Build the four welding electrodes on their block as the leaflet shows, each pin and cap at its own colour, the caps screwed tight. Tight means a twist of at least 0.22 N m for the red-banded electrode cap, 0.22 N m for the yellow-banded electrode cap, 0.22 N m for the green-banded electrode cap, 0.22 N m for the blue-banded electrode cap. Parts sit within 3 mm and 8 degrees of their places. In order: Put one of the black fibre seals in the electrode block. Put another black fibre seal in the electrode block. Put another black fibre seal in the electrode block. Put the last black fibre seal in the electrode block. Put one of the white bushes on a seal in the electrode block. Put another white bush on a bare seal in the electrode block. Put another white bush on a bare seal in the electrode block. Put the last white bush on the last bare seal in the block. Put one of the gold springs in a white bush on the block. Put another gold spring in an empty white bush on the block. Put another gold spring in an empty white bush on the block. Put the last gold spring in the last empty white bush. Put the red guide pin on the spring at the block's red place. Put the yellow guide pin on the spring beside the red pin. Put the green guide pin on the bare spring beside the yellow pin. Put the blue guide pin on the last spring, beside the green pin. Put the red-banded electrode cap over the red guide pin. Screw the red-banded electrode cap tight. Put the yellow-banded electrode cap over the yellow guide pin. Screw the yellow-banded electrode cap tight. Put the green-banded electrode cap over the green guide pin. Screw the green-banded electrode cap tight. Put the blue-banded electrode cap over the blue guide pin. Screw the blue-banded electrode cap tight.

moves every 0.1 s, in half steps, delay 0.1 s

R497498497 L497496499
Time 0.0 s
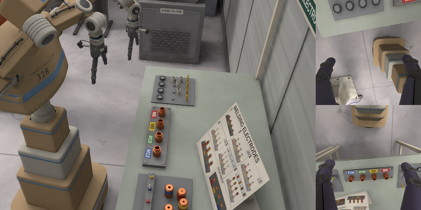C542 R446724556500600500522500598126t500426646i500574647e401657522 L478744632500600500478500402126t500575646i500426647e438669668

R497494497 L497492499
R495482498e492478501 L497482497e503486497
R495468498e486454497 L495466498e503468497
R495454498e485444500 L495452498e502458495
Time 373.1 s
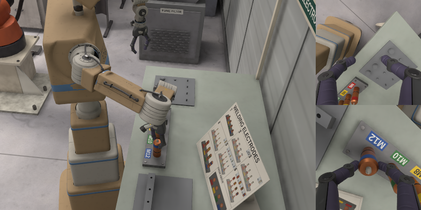C542 R512787510500600500457500590031t500476646i500524646e506693463 L486756654500600500579500562049t500533646i500467647e457664694

R497496499500556500500
R497496499500556500500
R497496499500554500500
R497496499500556500500
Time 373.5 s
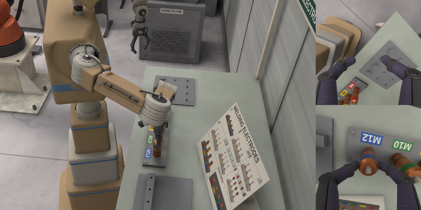C542 R512787510500600500498500600031t500476646i500524646e505694463 L486756654500600500579500562049t500533646i500467647e457664694

R496498500500556500500e501502502
R496498500500554500500t500516494
R497496499500556500500
R497496499500556500500e503494501
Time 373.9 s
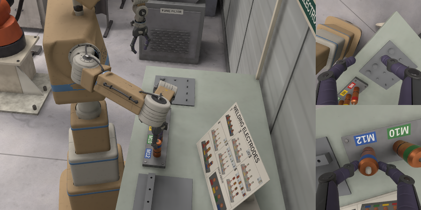C542 R512787510500600500538500592031t500476646i500524646e505695463 L486756654500600500579500562049t500533646i500467647e457664694

R496496500500556500500e505486502
R496496500499554498500
R497496499500554500500
R497496499500556500500
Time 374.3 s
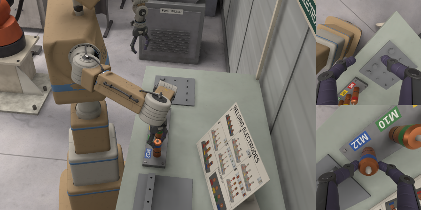C542 R512787510500600500573500569031t500476645i500524646e505694463 L486756654500600500579500562049t500533646i500467647e457664694

R497496499500556500500
R497496499500556500500e501500502
R497496499500552500500
R498496501500532500500
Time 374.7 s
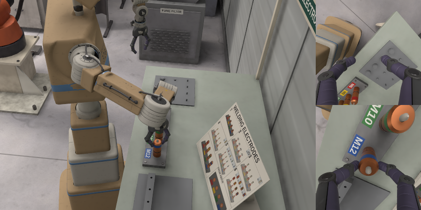C542 R512787510500600500593500538031t500476645i500524646e505695463 L486756654500600500579500562049t500533646i500467647e457664694

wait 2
Rt500512496i500481493
Rt500504499i500493498
Rt500499500i500501500
R497498499t500497500i500503500
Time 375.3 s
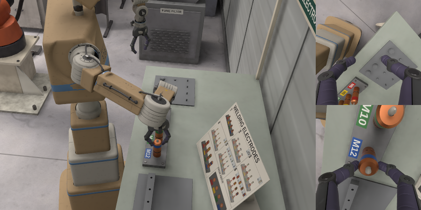C542 R512787510499600500598501520032t500476646i500524646e505695463 L486756654500600500579500562049t500533646i500467647e457664694

Rt500496500i500505500
hold
hold
Rt500498500
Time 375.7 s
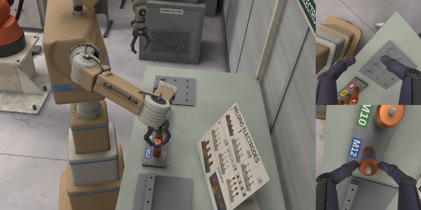C542 R512787510499600500598501520040t500472646i500528647e505695463 L486756654500600500579500562049t500533646i500467647e457664694

R497496499499494498500i500501500
R498496501499454498500
R498498501500412500500
R497498499501392502500e505490507
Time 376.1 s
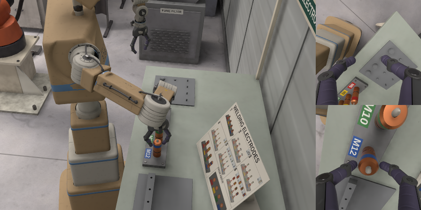C542 R512787510500600500594500533043t500470646i500530647e505695463 L486756654500600500579500562049t500533646i500467647e457664694

R497498499500390500500
R498496501500390500500
R496496502500390500500
R497498499500388500500e506488508
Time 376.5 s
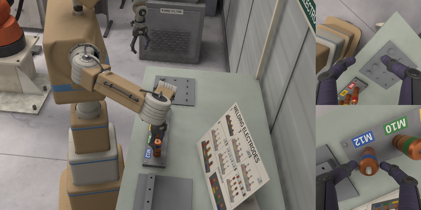C542 R512787510500600500540500592043t500470646i500530647e506693463 L486756654500600500579500562049t500533646i500467647e457664694

R497498499500388500500
R497498499500388500500
R497498499500390500500t500504500i500495500
R497496499500388500500e506488508
